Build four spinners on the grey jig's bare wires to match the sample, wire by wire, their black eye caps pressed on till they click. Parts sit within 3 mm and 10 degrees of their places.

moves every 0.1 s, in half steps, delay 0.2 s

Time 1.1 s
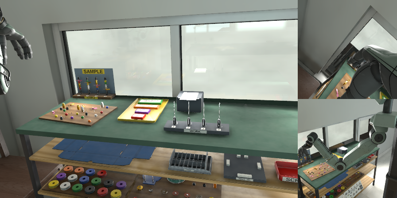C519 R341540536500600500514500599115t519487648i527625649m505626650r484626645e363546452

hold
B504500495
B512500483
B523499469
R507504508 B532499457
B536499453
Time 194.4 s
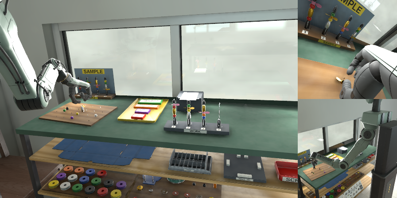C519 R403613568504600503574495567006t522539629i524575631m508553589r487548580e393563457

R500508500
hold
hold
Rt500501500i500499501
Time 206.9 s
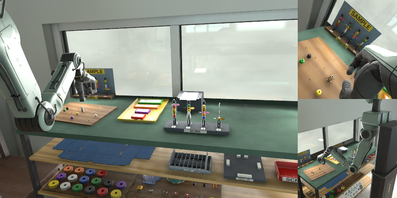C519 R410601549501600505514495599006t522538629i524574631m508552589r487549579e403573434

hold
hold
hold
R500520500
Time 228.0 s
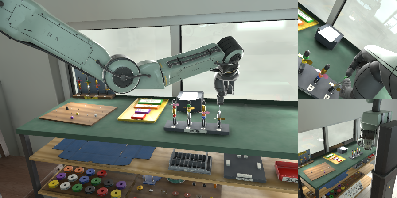C519 R565588478501600505527495596000t523541629i524568631m508553580r487551571e478540424

R500528500
R500518500t500503499m500499501r500499501
R500508500i500498499
R500502500t500501500i500499500m500500501r500500501
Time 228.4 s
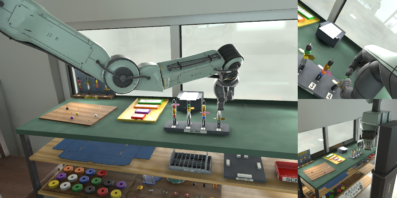C519 R565595478501600505527495596000t522542629i524568631m508553580r487551571e477540424

Rt500499500i500501500m500501499r500501499
hold
Rt500498500i500501500
Rt500496500i499505500m500500503r500499503
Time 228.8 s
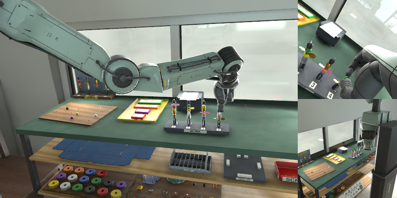C519 R565595478501600505527495596000t522541629i524568631m508553580r487551571e477540424

Ri499506500m500500503r500498505
Rt500499500r500499506
Rm500500503r500499505
Ri500500499
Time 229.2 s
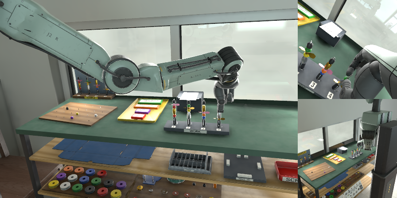C519 R565595478501600505527495596007t522538629i524574631m508554583r487549576e477540424

Rm500500503r500499502
Rm500500503
Rr500500501
Rm500500502
Rm500500502
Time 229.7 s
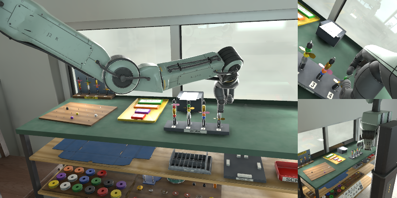C519 R565595478501600505527495596006t522538629i524574630m508553588r487548580e477540424

R500498500
R500482500m500499501
R499464501
R494450503
R486444505
R460454515499496501500
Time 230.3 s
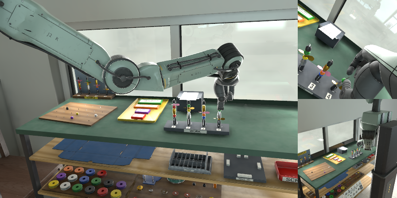C519 R565590478501600505527495596005t522538629i524574630m508552589r487548580e477540424

R429472526499494501500
R412488533501494501500
R405496537501492501500
R402500537499492501500
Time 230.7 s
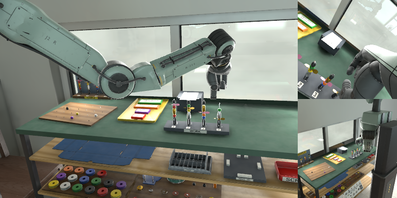C519 R553581482501600505525495597005t522538629i524574630m508552589r487548580e468549425

R403502539500492503500
R403504539500492503500
R402502537500492503500
R402502537501492501500
